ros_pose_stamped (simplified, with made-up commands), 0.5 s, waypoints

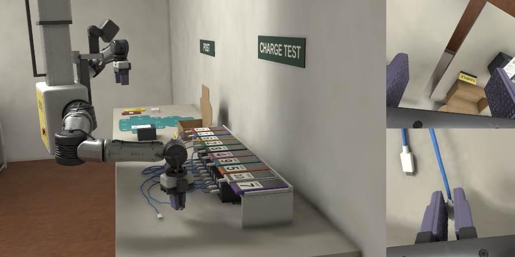R 230 -734 53, 0 0 -100, 100 8 0, 12. L 330 207 347, 0 0 -100, 0 100 0, 94. Base. Camera -262 -1971 613, 40 89 -23, 91 -42 -3
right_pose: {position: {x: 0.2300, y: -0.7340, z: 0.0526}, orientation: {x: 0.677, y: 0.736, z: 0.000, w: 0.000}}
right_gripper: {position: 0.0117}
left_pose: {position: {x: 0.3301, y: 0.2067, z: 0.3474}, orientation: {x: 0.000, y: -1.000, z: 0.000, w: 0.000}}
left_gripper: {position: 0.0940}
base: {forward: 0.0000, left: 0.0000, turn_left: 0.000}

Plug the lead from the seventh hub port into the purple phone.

right_pose: {position: {x: 0.2600, y: -0.7729, z: 0.1024}, orientation: {x: 0.448, y: 0.894, z: -0.002, w: 0.001}}
right_gripper: {position: 0.0000}
left_pose: {position: {x: 0.3303, y: 0.2067, z: 0.3473}, orientation: {x: 0.000, y: -1.000, z: 0.000, w: 0.000}}
base: {forward: 0.0001, left: -0.0001, turn_left: 0.000}
